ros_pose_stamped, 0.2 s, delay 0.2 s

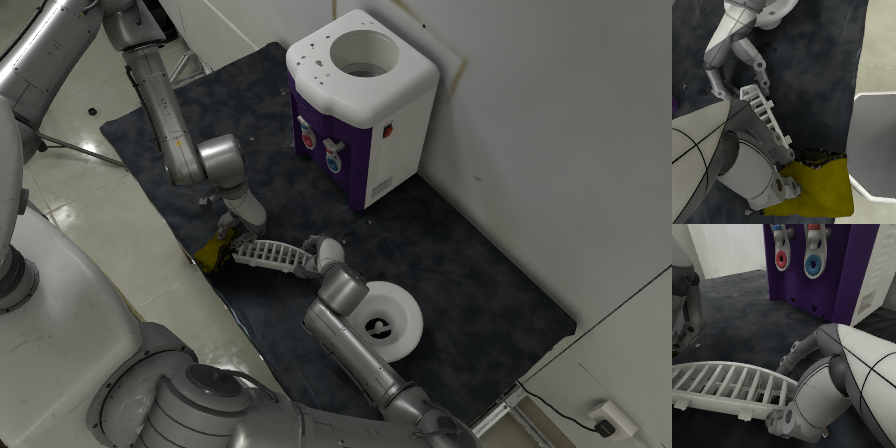R 481 -27 28, -21 53 -82, 93 36 0, 40, tips 14 21 134, 25 79 136, 7 76 135, -12 72 131. L 392 101 99, -40 34 -85, -41 76 50, 9, tips 15 -29 135, 26 -53 135, 10 -55 137, -11 -78 131. Base. Camera 100 -424 1088, 41 32 -85, 64 -77 1
right_pose: {position: {x: 0.4815, y: -0.0273, z: 0.0284}, orientation: {x: -0.537, y: -0.788, z: -0.170, w: 0.248}}
right_gripper: {position: 0.0401}
right_thumb: {thumb_x: 0.0138, thumb_y: 0.0213, thumb_z: 0.1342}
right_index: {index_x: 0.0248, index_y: 0.0792, index_z: 0.1358}
right_middle: {middle_x: 0.0072, middle_y: 0.0760, middle_z: 0.1351}
right_ring: {ring_x: -0.0118, ring_y: 0.0720, ring_z: 0.1310}
left_pose: {position: {x: 0.3916, y: 0.1011, z: 0.0990}, orientation: {x: 0.259, y: -0.927, z: -0.226, w: 0.151}}
left_gripper: {position: 0.0085}
left_thumb: {thumb_x: 0.0149, thumb_y: -0.0293, thumb_z: 0.1354}
left_index: {index_x: 0.0258, index_y: -0.0527, index_z: 0.1353}
left_middle: {middle_x: 0.0096, middle_y: -0.0553, middle_z: 0.1367}
left_ring: {ring_x: -0.0111, ring_y: -0.0777, ring_z: 0.1312}
base: {forward: 0.0000, left: 0.0000, turn_left: 0.000}

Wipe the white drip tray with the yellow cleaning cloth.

right_pose: {position: {x: 0.4810, y: -0.0277, z: 0.0284}, orientation: {x: -0.537, y: -0.788, z: -0.170, w: 0.247}}
right_gripper: {position: 0.0253}
right_thumb: {thumb_x: 0.0117, thumb_y: 0.0403, thumb_z: 0.1302}
right_index: {index_x: 0.0237, index_y: 0.0682, index_z: 0.1338}
right_middle: {middle_x: 0.0068, middle_y: 0.0705, middle_z: 0.1334}
right_ring: {ring_x: -0.0117, ring_y: 0.0699, ring_z: 0.1305}
left_pose: {position: {x: 0.4115, y: 0.0588, z: 0.0841}, orientation: {x: 0.262, y: -0.918, z: -0.250, w: 0.163}}
left_gripper: {position: 0.0000}
left_thumb: {thumb_x: 0.0209, thumb_y: -0.0716, thumb_z: 0.1182}
left_index: {index_x: 0.0191, index_y: -0.0331, index_z: 0.1247}
left_middle: {middle_x: 0.0055, middle_y: -0.0412, middle_z: 0.1297}
left_ring: {ring_x: -0.0110, ring_y: -0.0778, ring_z: 0.1312}
base: {forward: -0.0001, left: -0.0001, turn_left: 0.000}
